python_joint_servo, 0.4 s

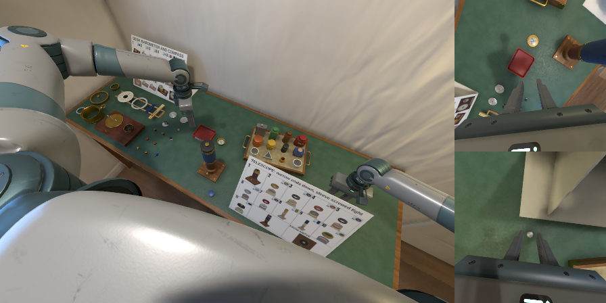R joints 46 56 -81 103 -114 73 60, 446 -346 42, -15 3 -99, 20 98 0, 35. L joints 83 56 -110 104 80 -67 -9, 557 359 178, 0 0 -100, -87 -50 0, 35. Torso joints 884. Base. Camera 118 22 812, 46 17 -87, 34 -94 0
right.servo_j([0.798, 0.972, -1.414, 1.794, -1.982, 1.279, 1.045])
right.gripper.move(0.035)
left.servo_j([1.453, 0.973, -1.912, 1.810, 1.389, -1.161, -0.162])
left.gripper.move(0.035)
torso.move(0.884)
base.move(0.000, 0.000, 0.000)

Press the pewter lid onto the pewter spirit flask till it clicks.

right.servo_j([0.778, 0.949, -1.419, 1.752, -1.996, 1.253, 1.031])
